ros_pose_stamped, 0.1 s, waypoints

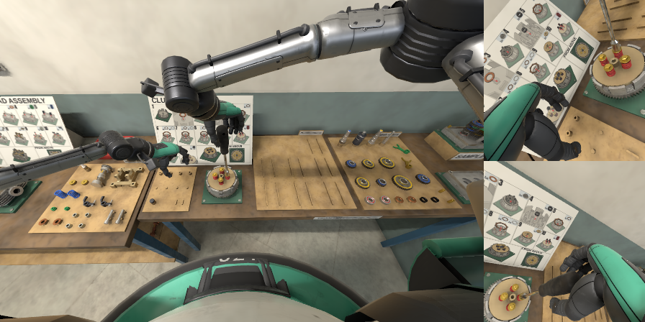R 428 34 279, -1 -6 -100, 89 -45 1, 45, tips 15 17 125, 21 77 126, 4 77 126, -13 78 122, -28 79 109. L 445 216 114, -1 0 -100, -80 60 1, 60, tips 15 -9 124, 23 -84 126, 6 -84 125, -10 -41 66, -21 -39 59. Base. Head -3 51. Camera 79 -4 596, 62 -3 -78, -5 -100 0
right_pose: {position: {x: 0.4278, y: 0.0336, z: 0.2790}, orientation: {x: 0.852, y: 0.522, z: -0.022, w: 0.021}}
right_gripper: {position: 0.0453}
right_thumb: {thumb_x: 0.0148, thumb_y: 0.0167, thumb_z: 0.1246}
right_index: {index_x: 0.0211, index_y: 0.0772, index_z: 0.1256}
right_middle: {middle_x: 0.0045, middle_y: 0.0769, middle_z: 0.1257}
right_ring: {ring_x: -0.0126, ring_y: 0.0781, ring_z: 0.1219}
right_little: {little_x: -0.0275, little_y: 0.0794, little_z: 0.1089}
left_pose: {position: {x: 0.4454, y: 0.2161, z: 0.1136}, orientation: {x: 0.447, y: -0.894, z: -0.001, w: 0.008}}
left_gripper: {position: 0.0600}
left_thumb: {thumb_x: 0.0149, thumb_y: -0.0092, thumb_z: 0.1244}
left_index: {index_x: 0.0232, index_y: -0.0843, index_z: 0.1258}
left_middle: {middle_x: 0.0064, middle_y: -0.0841, middle_z: 0.1250}
left_ring: {ring_x: -0.0096, ring_y: -0.0405, ring_z: 0.0656}
left_little: {little_x: -0.0215, little_y: -0.0386, little_z: 0.0594}
base: {forward: 0.0000, left: 0.0000, turn_left: 0.000}
head: {pan: -0.051, tilt: 0.888}

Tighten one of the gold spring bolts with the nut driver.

right_pose: {position: {x: 0.4285, y: 0.0335, z: 0.2772}, orientation: {x: 0.767, y: 0.642, z: -0.018, w: 0.019}}
right_gripper: {position: 0.0450}
right_thumb: {thumb_x: 0.0149, thumb_y: 0.0174, thumb_z: 0.1243}
right_index: {index_x: 0.0208, index_y: 0.0769, index_z: 0.1255}
right_middle: {middle_x: 0.0045, middle_y: 0.0770, middle_z: 0.1257}
right_ring: {ring_x: -0.0126, ring_y: 0.0782, ring_z: 0.1219}
right_little: {little_x: -0.0275, little_y: 0.0787, little_z: 0.1089}
left_pose: {position: {x: 0.4458, y: 0.2157, z: 0.1141}, orientation: {x: 0.447, y: -0.894, z: -0.002, w: 0.008}}
left_gripper: {position: 0.0595}
left_thumb: {thumb_x: 0.0150, thumb_y: -0.0088, thumb_z: 0.1243}
left_index: {index_x: 0.0232, index_y: -0.0844, index_z: 0.1257}
left_middle: {middle_x: 0.0064, middle_y: -0.0839, middle_z: 0.1251}
left_ring: {ring_x: -0.0096, ring_y: -0.0403, ring_z: 0.0658}
left_little: {little_x: -0.0214, little_y: -0.0391, little_z: 0.0592}
base: {forward: 0.0003, left: -0.0002, turn_left: 0.000}
head: {pan: -0.053, tilt: 0.886}
